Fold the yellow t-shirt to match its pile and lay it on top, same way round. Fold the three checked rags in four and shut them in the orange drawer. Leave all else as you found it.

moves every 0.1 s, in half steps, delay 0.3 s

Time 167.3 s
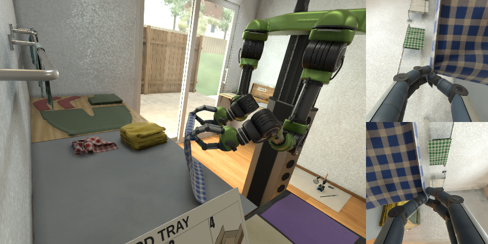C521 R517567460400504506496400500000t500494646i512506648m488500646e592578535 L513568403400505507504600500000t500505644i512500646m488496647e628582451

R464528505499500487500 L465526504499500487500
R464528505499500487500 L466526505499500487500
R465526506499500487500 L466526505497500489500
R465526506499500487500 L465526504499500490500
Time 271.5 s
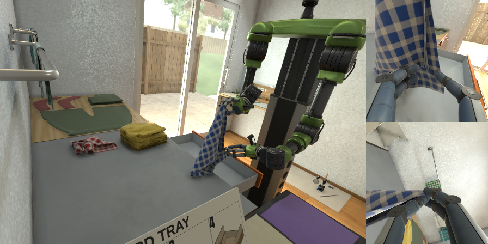C521 R552556472420492441496402519000t500498644i512501647m488498645e613583583 L570611470419531550553500585031t500525645i512476647m488476647e670582484

L484506514499492502500
L483506515500492500500
L483504515500492500500
L484504514500492500500
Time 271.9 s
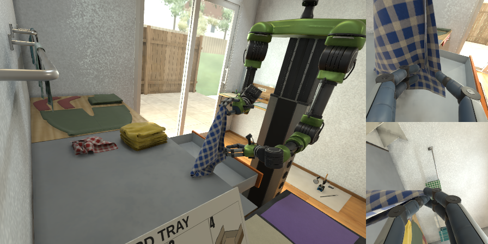C521 R552556472420492441496402519000t500498644i512501647m488498645e613583583 L567612472417531547549500587031t500525645i512476647m488476647e671582485

L489502510
hold
hold
hold
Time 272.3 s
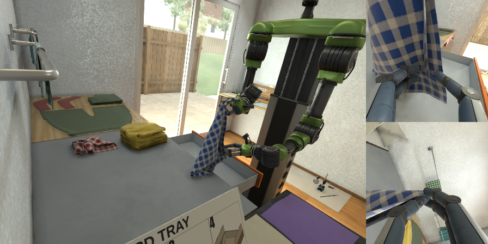C521 R552556472420492441496402519000t500498644i512501647m488498645e613583583 L564613474415531543545500589031t500525645i512476647m488476647e671582486

hold
hold
hold
hold
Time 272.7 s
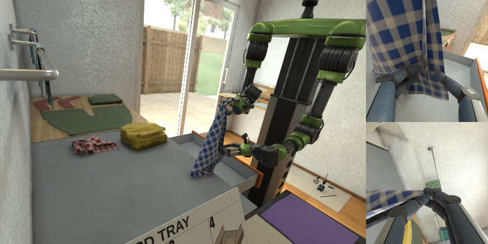C521 R552556472420492441496402519000t500498644i512501647m488498645e613583583 L563613474415531542544500590031t500525645i512476647m488476647e671582486

hold
Li500501500m500501500
Lt500496500i500505500m500505500
hold
Lt500496500i500505500m500505500
Lt500496500i500505500m500505500
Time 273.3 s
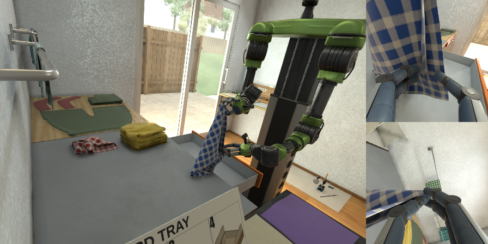C521 R552556472420492441496402519000t500498644i512501647m488498645e613583583 L563613474415531542544500590030t500525645i512477647m488477647e671582486

Lt500496500i500505500m500505500
Lt500496500i500505500m500505500
Lt500496500i500505500m500505500
Lt500496500i500505500m500505500
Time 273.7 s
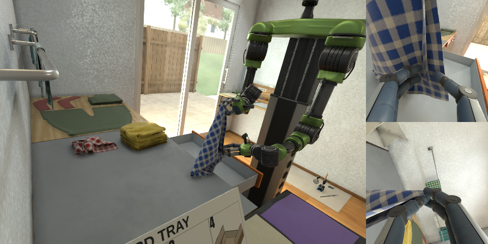C521 R552556472420492441496402519000t500498644i512501647m488498645e613583583 L563613474415531542544500590019t500519645i512483647m488483647e671582486

Lt500496500i500505500m500505500
Lt500496500i500505500m500505500
Lt500496500i500505500m500505500
Lt500496500i500506500m500505500
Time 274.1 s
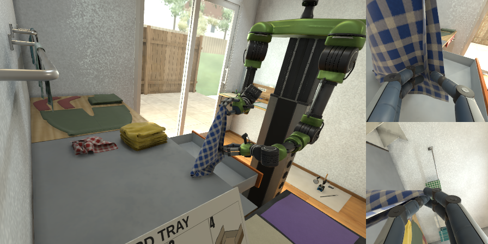C521 R552556472420492441496402519000t500498644i512501647m488498645e613583583 L563613474415531542544500590008t500515645i512489647m488489647e671582486

Lt500496501i500506500m500506500
Lt500496501i500506500m500506500
Lt500495500i500505500m500506500
Lt500494499
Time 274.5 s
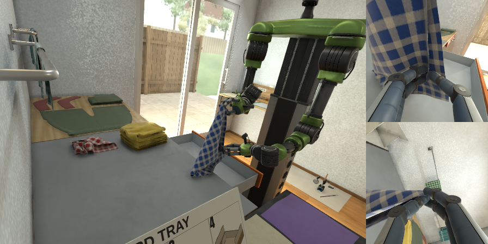C521 R552556472420492441496402519000t500498644i512501647m488498645e613583583 L563613474415531542544500590000t500510645i512495647m488494647e671582486

hold
Lt500484493i500513494m500512494
Lt500474484i500522487m500522487
Lt500467477i500528482m500528482
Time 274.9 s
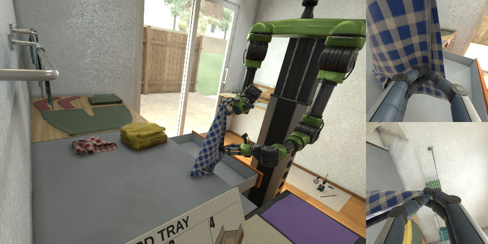C521 R552556472420492441496402519000t500498644i512501647m488498645e613583583 L563613474415531542544500590000t500509647i512496648m488497648e671582486

Li500527483m500527483
Lt500469479
Lm500525485
hold
hold
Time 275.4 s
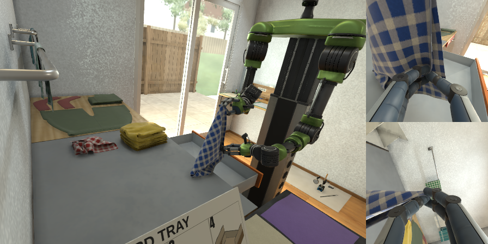C521 R552556472420492441496402519000t500498644i512501647m488498645e613583583 L563613474415531542544500590000t500506645i512498647m488499647e671582486

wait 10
R498498503502500501500 L509492489492494505500
R494498506 L518484476482488510500
R490498508502500504500 L524478466475484513500
R489500510 L526476462474482515500
R489500510502500504500 L526476462474480515500
R490500508502500504500 L526476462474480515500
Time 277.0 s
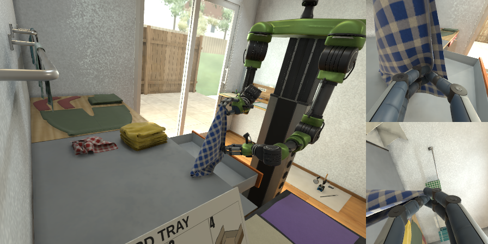C521 R551556472420492441497402518000t500498644i512501647m488498645e613583583 L565611471412530535540509591000t500506645i512498647m488499647e675583488

R490498508 L527476465474480515500
R490500508502502504500 L525476464474480515500
R490500508 L525476464474480515500
R490498508502500504500 L525476464473480514500
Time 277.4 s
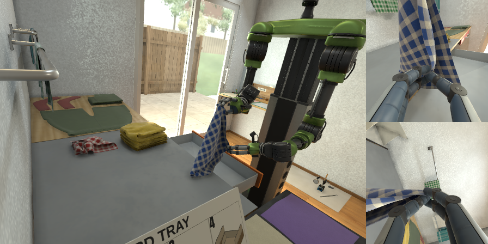C521 R549556474420491440499401517000t500498644i512501647m488498645e614583584 L570607464406527521528525593000t500506645i512498647m488499647e681583493

R490494508502500504500 L521468466471482512500
R490490505 L514462471470484510500
R490488505501500503500 L507454474469484509500t500470480
R489486503501500503500 L504454474470484507500
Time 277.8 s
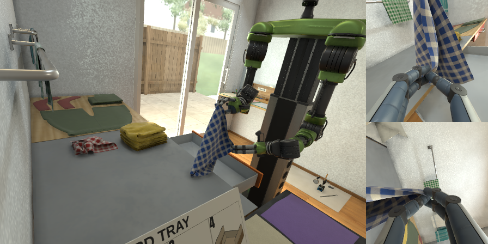C521 R547556475420490441501401516000t500498644i512501647m488498645e614583584 L573603457403521507515541590000t500505645i512498647m488500647e686582499

R489486503502500504500 L504452474468484506500
R491486504502502504500 L504454474468484506500
R491486504502502504500 L504452474468484506500
R491486504 L504452474470484507500
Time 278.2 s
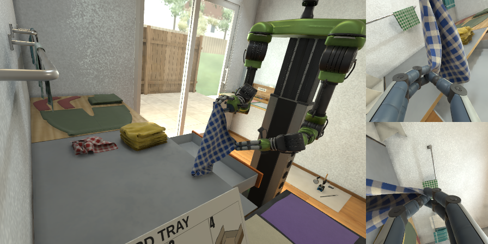C521 R545554475420489441503401515000t500498644i512501647m488498645e614583583 L574596452402517494505557582000t500505645i512499647m488500646e689581502

R489486503502500504500 L507454474470486507500
R489486503 L506454475470486507500
R491486504501500506500 L504452474468486506500
R491486504 L504452474468484506500
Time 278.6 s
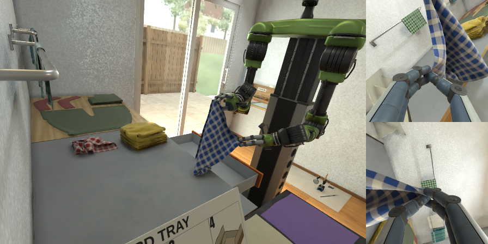C521 R543552475420488441505401514000t500498644i512501647m488498645e613583582 L575588447402512483496571571000t500505645i512499647m488500646e691581504

R490486505 L504452474468484506500
R490486505502500504500 L503454476470484507500
R488486504 L497450479470484502500
R486486503502502504500 L489446484472484499500
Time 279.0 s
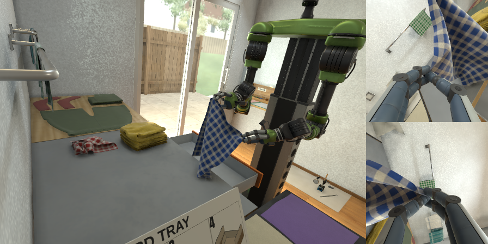C521 R541550475420487441507401513000t500498644i512501647m488498645e613583581 L575580442404505473489582556000t500505645i512499647m488500646e693581505

R483486504501502503500 L483440485473482497500
R482486505501502503500 L482440487473482497500
R484486507501500503500 L482438487473482497500
R484486507501500503500 L481440488472482496500
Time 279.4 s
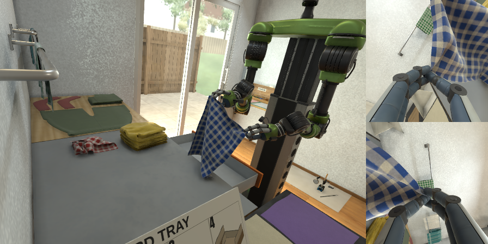C521 R538548476420486441509401512000t500498644i512501647m488498645e612583579 L574571438407499464484590540000t500505644i512499647m488500646e693581503

R485486505501500503500 L481440488473482495500
R482486505501500503500 L481440488473482495500
R482486505501500503500 L480438487474482496500
R482486505502500504500 L480440487474482496500
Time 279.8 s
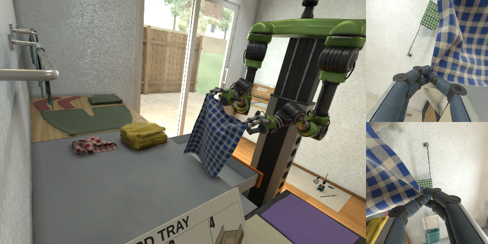C521 R535546476420485441510401511000t500498644i512501647m488498645e611583578 L570562436411495456483596524000t500504644i512499647m488500646e691582499

R484486507 L480438487473482497500
R484486507501502503500 L481440488473482497500
R485486505500502504500 L482440487473482497500
R485486505 L484442488474484496500
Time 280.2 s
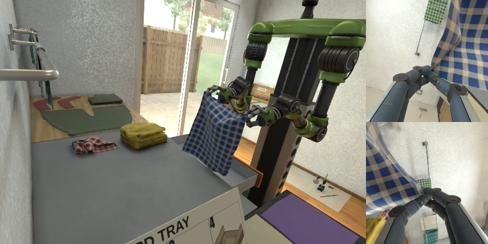C521 R532543477421484441512401510000t500498644i512501647m488498645e611583576 L567551433415490448484598507000t500504644i512499647m488500646e684582494

R489490503501500503500 L488458493482488496500t500472481
L495478497489494498500
R501496503
hold
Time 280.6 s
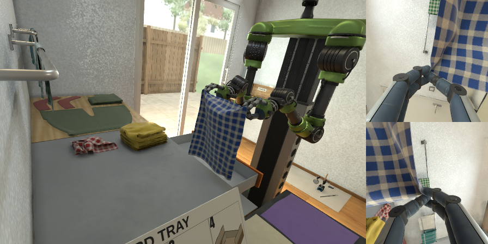C521 R529541478421483442514401510000t500498644i512501647m488498645e610582575 L564542431420484442486599491000t500504644i512499647m488500646e677583491

hold
hold
hold
hold
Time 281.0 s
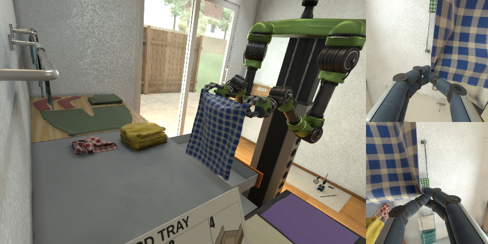C521 R529541478421483442514401510000t500498644i512501647m488498645e610582574 L564541430421483442486598490000t500504644i512499647m488500646e677583490

hold
hold
hold
hold
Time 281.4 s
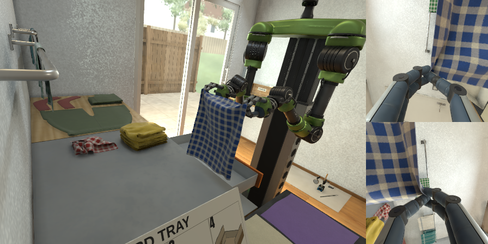C521 R529541478421483442514401510000t500498644i512501647m488498645e610582574 L564541430421483442486598490000t500504644i512499647m488500646e677583490

hold
hold
hold
hold
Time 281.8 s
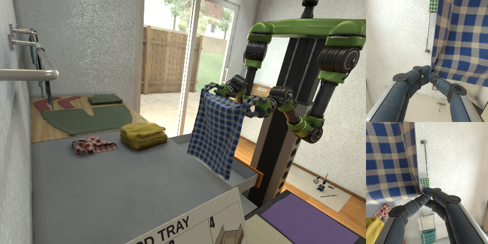C521 R529541478421483442514401510000t500498644i512501647m488498645e610582574 L564541430421483442486598490000t500504644i512499647m488500646e677583490

hold
hold
hold
hold
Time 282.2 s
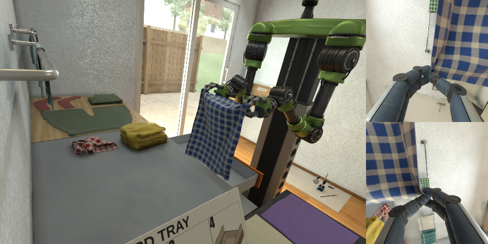C521 R529541478421483442514401510000t500498644i512501647m488498645e610582574 L564541430421483442486598490000t500504644i512499647m488500646e677583490

hold
hold
hold
hold
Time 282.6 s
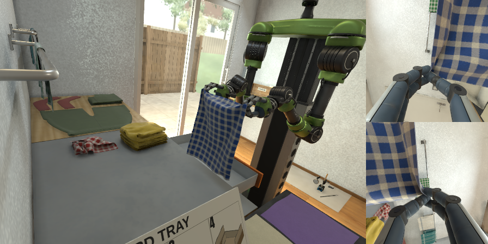C521 R529541478421483442514401510000t500498644i512501647m488498645e610582574 L564541430421483442486598490000t500504644i512499647m488500646e677583490

hold
hold
hold
hold
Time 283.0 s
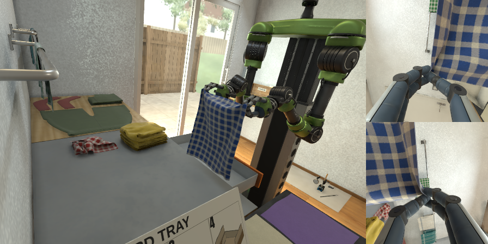C521 R529541478421483442514401510000t500498644i512501647m488498645e610582574 L564541430421483442486598490000t500504644i512499647m488500646e677583490

hold
hold
hold
hold
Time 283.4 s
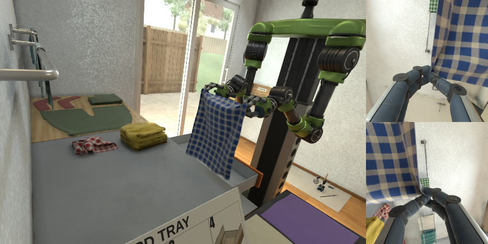C521 R529541478421483442514401510000t500498644i512501647m488498645e610582574 L564541430421483442486598490000t500504644i512499647m488500646e677583490

hold
hold
hold
hold
R497512498 L497510498
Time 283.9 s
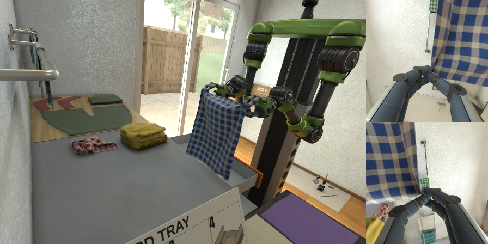C521 R529541478421483442514401510000t500498644i512501647m488498645e610582574 L564541430421483442486598490000t500504644i512499647m488500646e677583490

R490524496 L492524495
R485534493 L486534491
R484536492 L486536491
R480534487502500497500 L482534487502500497500
R476532482504500493500 L477532483504500493500
R472530480507500493500 L472530480507500493500
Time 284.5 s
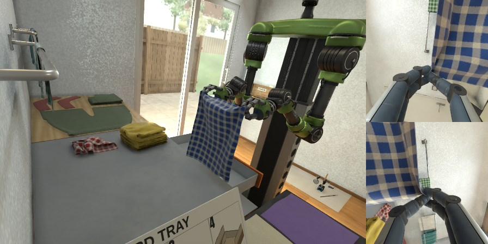C521 R527545477421483442514401510000t500498644i512501647m488498645e610583575 L562545429421483442486598490000t500504644i512499647m488500646e677583491

R472530477508500491500 L471530479508500491500
R471532479508500491500 L471530479508500491500
R471530479506500490500 L471530479507500488500
R471532479507500488500 L471530479507500488500
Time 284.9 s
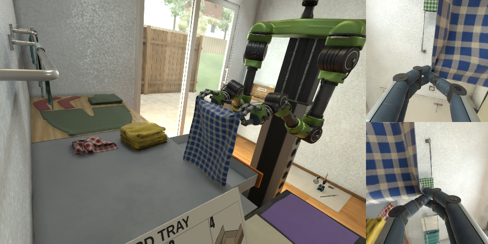C521 R523551474420487441511401508000t500498644i512501647m488498645e608582572 L558551426420487441489599492000t500504644i512499647m488500646e674583489

R471530479509500489500 L472530477507500488500
R472532477509500489500 L470532476507500488500
R471530479509500489500 L470532476508500491500
R469532478507500488500 L469532478509500489500
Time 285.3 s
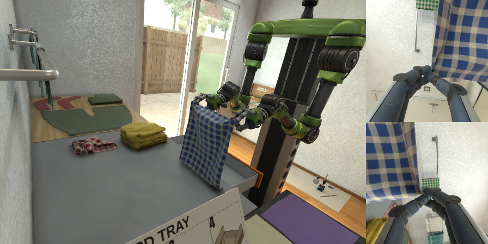C521 R518557470420494441505400504000t500498644i512501647m488498645e604582567 L553556423420494441495600497000t500504644i512499647m488500646e668582486

R469530478507500488500 L471530479509500489500
R472532477509500489500 L471530479507500488500
R472530477509500489500 L471530479506500490500
R471532479508498491500 L472532477506500490500
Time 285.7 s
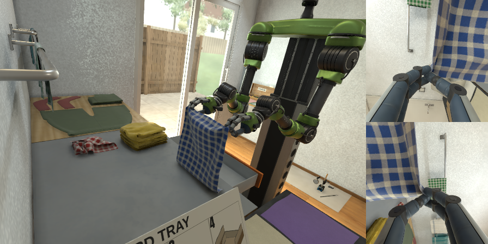C521 R512562466419502441498400499000t500498644i512501647m488498645e601580562 L547562418419502441501600502000t500504644i512499647m488500646e662581483

R469532478506500490500 L472532477507500488500
R471532479507500488500 L470532476507500488500
R472530477507500488500 L469530478509500489500
R471530479509500489500 L469530478509500489500
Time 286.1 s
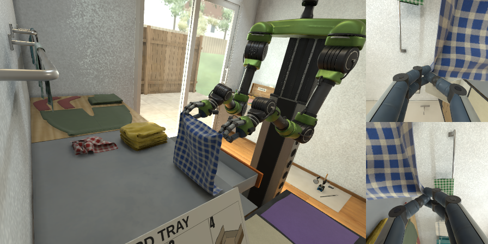C521 R507568462420510441493400494000t500498644i512501647m488498645e597579558 L542568414420509441508600506000t500504644i512499647m488500646e656579480

R469532478509500489500 L471530479509500489500
R469530478509500489500 L471532479507500488500
R469530478507500488500 L471532479506500490500
R471532479507500488500 L472532477507500488500
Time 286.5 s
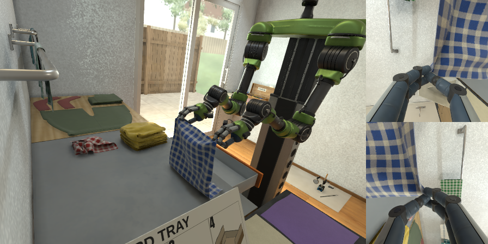C521 R502574458421517442486401490000t500498644i512501647m488498645e592576553 L536574410421517442514598511000t500504644i512499647m488500646e650577477

R471532479507500488500 L470530476509500489500
R472532477509500489500 L470530476509500489500
R470530476508500491500 L469530478508500491500
R469530478508500491500 L471530479506500490500
